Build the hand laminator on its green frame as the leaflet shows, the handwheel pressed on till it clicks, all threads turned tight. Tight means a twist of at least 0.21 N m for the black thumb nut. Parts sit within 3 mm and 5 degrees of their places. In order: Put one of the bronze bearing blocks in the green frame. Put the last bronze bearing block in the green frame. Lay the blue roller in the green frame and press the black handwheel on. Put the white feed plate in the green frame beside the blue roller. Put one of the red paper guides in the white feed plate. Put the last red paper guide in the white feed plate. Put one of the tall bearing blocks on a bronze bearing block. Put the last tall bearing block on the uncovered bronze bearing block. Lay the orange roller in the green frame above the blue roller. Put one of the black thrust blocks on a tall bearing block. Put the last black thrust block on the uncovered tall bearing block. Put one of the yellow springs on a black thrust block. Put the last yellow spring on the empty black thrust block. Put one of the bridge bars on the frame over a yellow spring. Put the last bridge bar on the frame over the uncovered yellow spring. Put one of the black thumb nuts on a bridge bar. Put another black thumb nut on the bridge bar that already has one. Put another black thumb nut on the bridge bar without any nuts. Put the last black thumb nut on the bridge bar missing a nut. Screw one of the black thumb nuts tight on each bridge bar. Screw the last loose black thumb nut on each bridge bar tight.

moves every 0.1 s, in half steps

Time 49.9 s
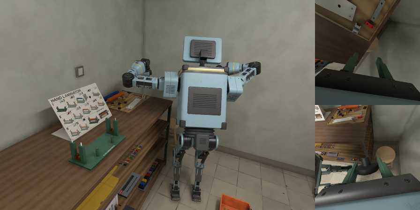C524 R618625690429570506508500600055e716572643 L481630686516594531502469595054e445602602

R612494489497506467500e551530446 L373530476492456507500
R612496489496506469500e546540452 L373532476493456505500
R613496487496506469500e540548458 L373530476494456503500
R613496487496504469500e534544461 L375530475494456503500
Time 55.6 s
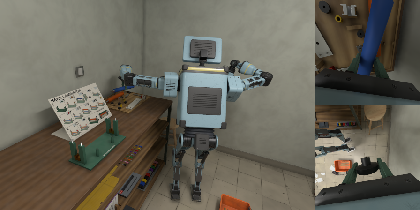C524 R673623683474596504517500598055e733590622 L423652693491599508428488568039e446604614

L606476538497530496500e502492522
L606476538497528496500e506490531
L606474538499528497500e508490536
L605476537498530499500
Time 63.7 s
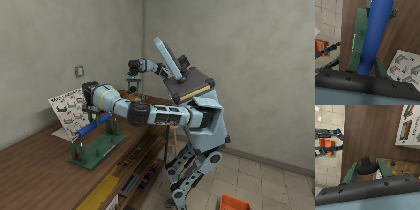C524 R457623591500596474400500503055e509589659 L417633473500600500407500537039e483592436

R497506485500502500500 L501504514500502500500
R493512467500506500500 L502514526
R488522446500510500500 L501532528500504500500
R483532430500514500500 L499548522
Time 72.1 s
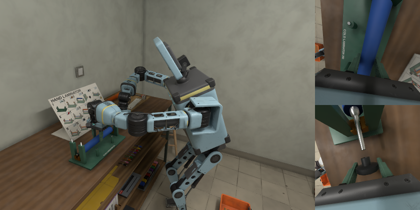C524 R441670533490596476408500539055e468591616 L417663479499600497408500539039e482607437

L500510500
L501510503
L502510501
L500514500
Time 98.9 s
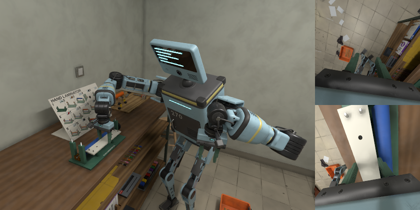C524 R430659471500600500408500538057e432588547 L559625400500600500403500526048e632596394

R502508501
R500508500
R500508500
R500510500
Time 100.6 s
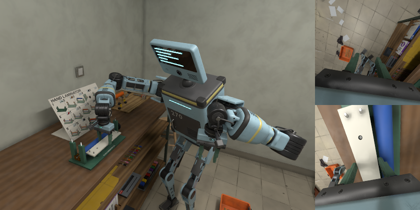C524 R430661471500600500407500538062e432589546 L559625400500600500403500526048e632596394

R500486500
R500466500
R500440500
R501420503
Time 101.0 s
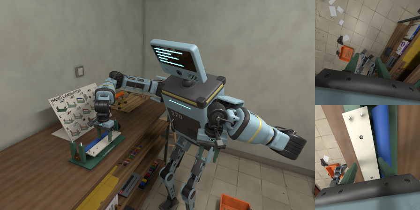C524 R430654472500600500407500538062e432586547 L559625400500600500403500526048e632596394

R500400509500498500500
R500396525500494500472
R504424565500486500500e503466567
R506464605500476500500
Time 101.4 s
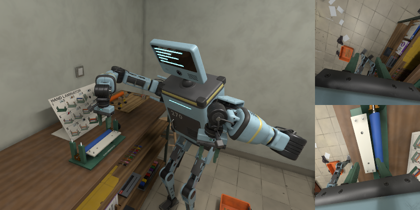C524 R431634478500600500405500533041e433578556 L559625400500600500403500526048e632596394

R503490626501472498500
R501498630501470498500
R500500629500470500500
R495502629502468501500
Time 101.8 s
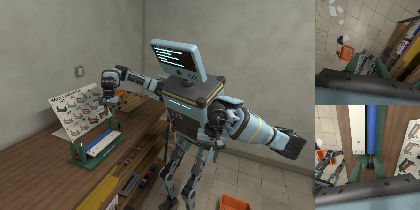C524 R431633505500600499401500512034e435583583 L559625400500600500403500526048e632596394

R491502629503468499500
R486500629503468499500
R482502628500468500500
R476502627500468500500
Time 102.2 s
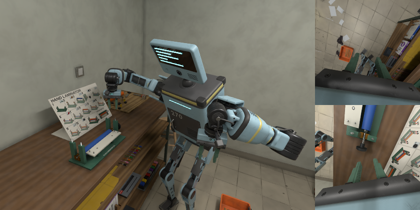C524 R429633533500600499401500488034e443596607 L559625400500600500403500526048e632596394

R471504627502470501500
R466506624502470501500
R462510623503468499500e559544563
R458514622503468499500e560528554
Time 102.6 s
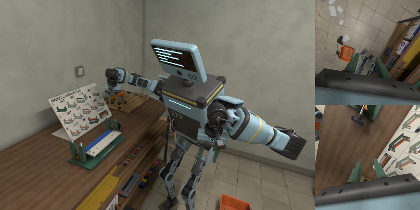C524 R423634559500600499406500465034e457608623 L559625400500600500403500526048e632596394

R452520621502468501500e561508551 Le501500498
R448526620502468501500e558490544 Le501500498
R445530616502470501500e551472536 Le501500498
R443534612502470501500e539470525
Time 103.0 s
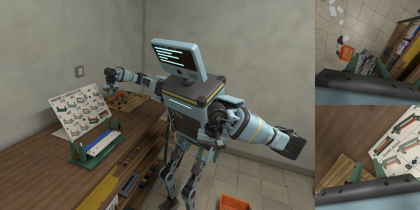C524 R413639585501600499417500444034e469607632 L559625400500600500403500526048e632596394

R438536609504470502500e520482513
R433540605501470503500e507494504
R430544603501470503500e491498495
R429548600502472501500e480500487
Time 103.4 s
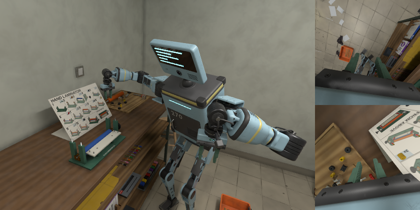C524 R400648608501600499431500427034e471605633 L559625400500600500403500526048e632597394

R427546595502472501500e468498479
R428548593502472501500e457500470
R435542581502476501500e453500464
R445534566504482502500e452500463
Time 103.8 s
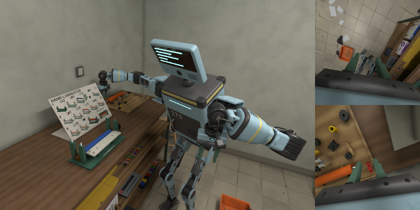C524 R386657627501600498447499415034e462604628 L559625400500600500403500526048e632596394

R461526547504486502500
R472516531502490501500
R485510515
hold
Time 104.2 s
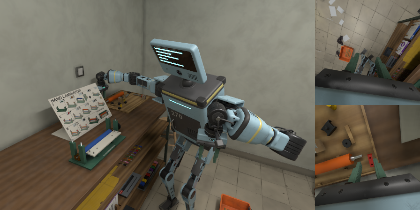C524 R380661634501600499453500412034e455604622 L559625400500600500403500526048e632596394

R499500502
hold
R498502499501500503494
R494516494
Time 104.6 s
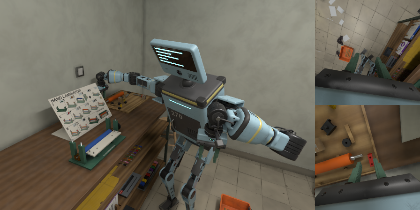C524 R380661634500600500453500412030e456604622 L559625400500600500403500526048e632596394

R489530492
R489542492500498500500
R493546496
R498538499
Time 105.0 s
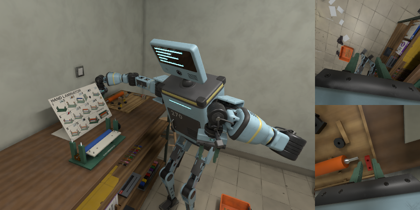C524 R378669633500600500454500411028e453605620 L559625400500600500403500526048e632596394

R500526500
R502514501
hold
R500500500
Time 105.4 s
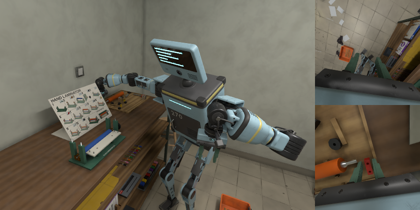C524 R378673633500600500454500411028e453606619 L559625400500600500403500526048e632596394

hold
R500500500500500500472
hold
hold
hold
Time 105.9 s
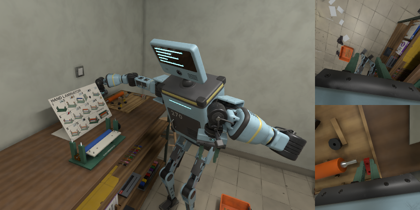C524 R378673633500600500454500411015e453606619 L559625400500600500403500526048e632596394

hold
hold
R500484500
R502466496
R510446485
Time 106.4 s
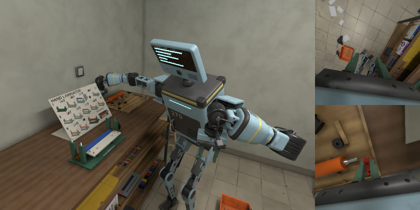C524 R378668632499600500454500411015e454605620 L559625400500600500403500526048e632596394

R524436472
R540442454
R555454439e552504543
R564460425498498499500
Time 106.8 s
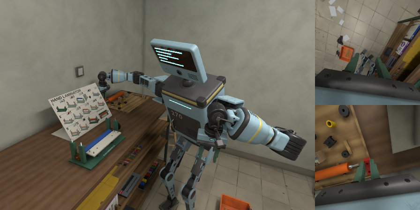C524 R387656621499600501454500411015e463604628 L559625400500600500403500526048e632596394

R571460413
R575460406
R575462402499498497500e524504515
R574464399e511506506
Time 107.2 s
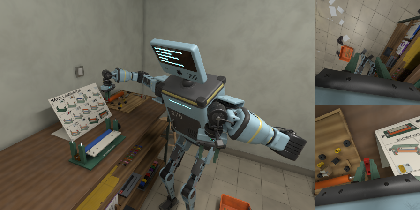C524 R403647601499600501456500410015e471604634 L559625400500600500403500526048e632596394

R569464396e500502500 Le502498501
R565466394e489498494
R562466388496498498500e473498483
R560472387e461498475
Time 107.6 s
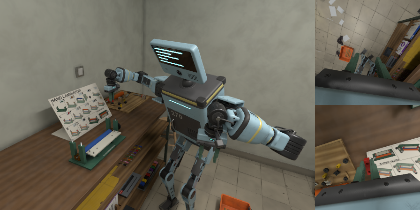C524 R416640579499600501456500410015e469604633 L559625400500600500403500526048e632596394

R553472383499498497500e448496466
R550476379499498497500
R545480377
R540486377499498497500
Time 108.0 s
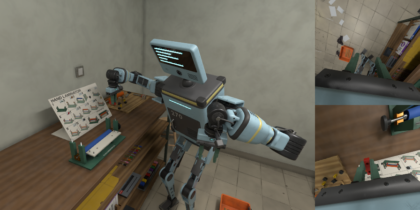C524 R426635553499600501457500410015e456603623 L559625400500600500403500526048e632596394

R534488376498496499500
R530492375
R524496373498498499500
R518500372e439488389
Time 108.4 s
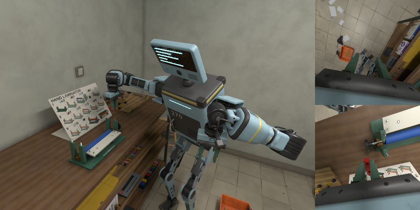C524 R431633529499600500459500409015e440601602 L559625400500600500403500526048e632596394

R513500373e451484383
R508500373500498500500e461486382
R502502372
R496502371498498499500
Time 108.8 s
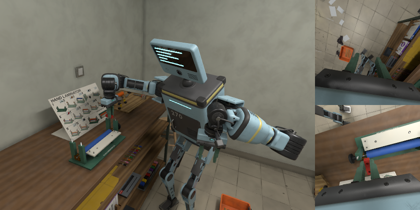C524 R432633498500600501460501409015e431598576 L559625400500600500403500526048e632596394

R492500374
R487502375499498502500
R481502374499498502500
R476500374
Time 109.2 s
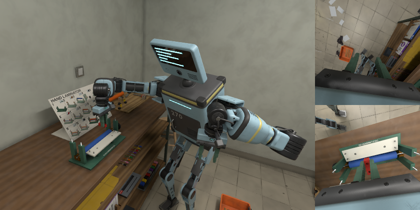C524 R429634471501600501461501408015e430597549 L559625400500600500403500526048e632596394

R472500377499498502500
R473500388
R476502404
R479506428
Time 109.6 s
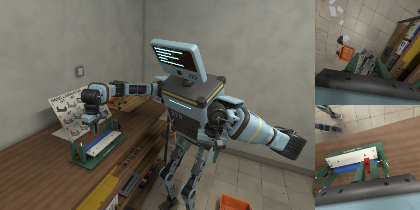C524 R424634448500600501461501408015e438595524 L559625400500600500403500526048e632596394

R485512456497498501500
R489510478
R495506493
hold
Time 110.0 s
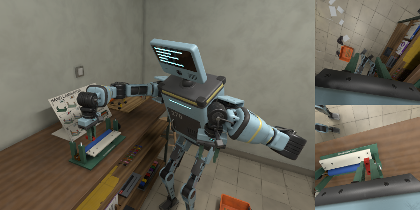C524 R422635444500600500462500408015e442595517 L559625400500600500403500526048e632596394

hold
hold
R497512501
R495526502502498501500
R497542501
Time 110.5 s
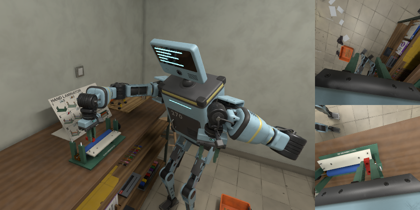C524 R422637444500600500462500407015e442597517 L559625400500600500403500526048e632596394

R498552499
R499558502
R499556502
R500544500
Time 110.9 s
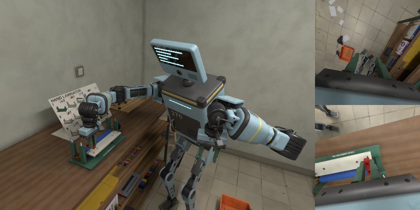C524 R422650444500600501463500407015e441603518 L559625400500600500403500526048e632596394

R500528500
R500514500
hold
R500500500
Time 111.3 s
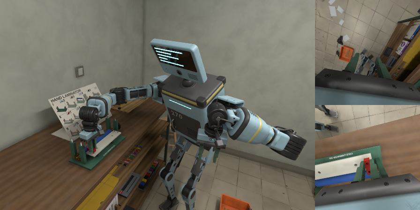C524 R422654444500600501463500407015e441605518 L559625400500600500403500526048e632596394

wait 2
R500502500
R501506498
R501510498
R500512500
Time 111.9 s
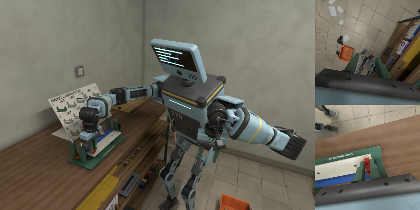C524 R422655444500600500463500407015e441605518 L559625400500600500403500526048e632596394

R499512502
R501512503
R502508501
hold
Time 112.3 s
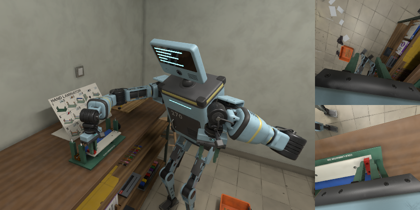C524 R422657444500600500463500407015e441606518 L559625400500600500403500526048e632596394

hold
R500500500498500499510
R500500500498500499506
hold
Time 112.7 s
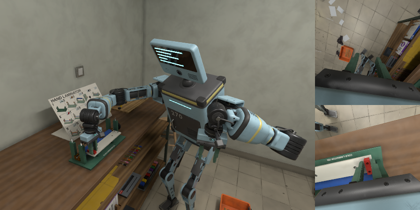C524 R422657444500600500463500407021e441607519 L559625400500600500403500526048e632596394

hold
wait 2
R500484500
R500464500
R501438498
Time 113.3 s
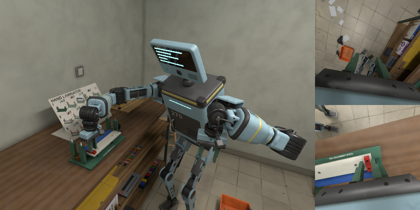C524 R422652444500600500463500407021e441605519 L559625400500600500403500526048e632596394

R499420502500500500506
R489406517500504500500
R475408539502508501500
R455436571503512499500
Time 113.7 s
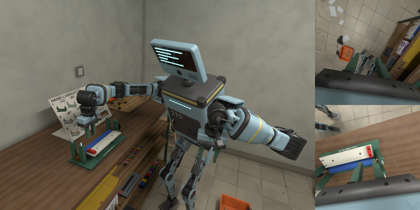C524 R419633449499600500459500409027e440595521 L559625400500600500403500526048e632596394

R441468598501516498500
R434488612500520500500e458496605
R436492613500520500500e466496602
R442494614500520500500
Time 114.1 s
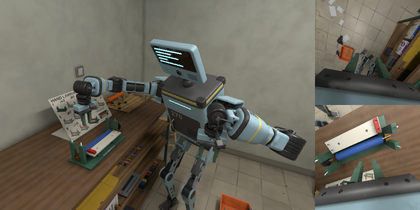C524 R405630474500600500447500415027e432594541 L559625401500600500403500526048e632596394

R444492615500520500500
R449494618500522500500
R452494620501522498500
R459494621503522499500
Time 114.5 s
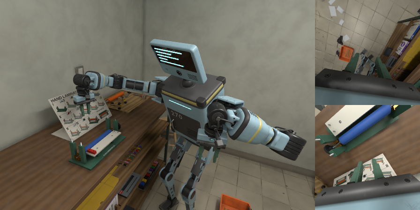C524 R395629499500600500434500425027e429595562 L559625400500600500403500526048e632596394

R463496621502520501500
R469496624500522500500
R474496626500522500500
R480498627500522500500
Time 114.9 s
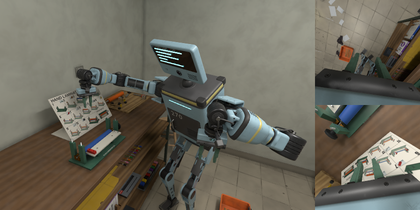C524 R389628526500600500422500437027e432597583 L559625400500600500403500526048e632596394

R485498628500522500500
R491500629503522499500
R498500628503522499500
R503498626500522500500
